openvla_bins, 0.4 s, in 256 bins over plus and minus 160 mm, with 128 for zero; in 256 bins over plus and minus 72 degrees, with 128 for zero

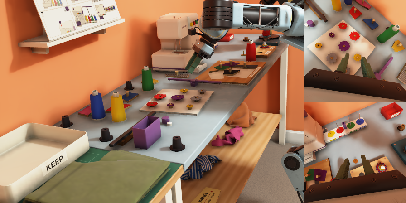R 534 -426 2060, -42 61 67, 64 -32 70, 36. L 154 -135 1563, -52 82 23, -13 -34 93, 36. Base. Camera 551, -10 -93 -35

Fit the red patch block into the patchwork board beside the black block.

128 128 128 128 128 128 84 128 128 128 128 128 128 84 130 183 120
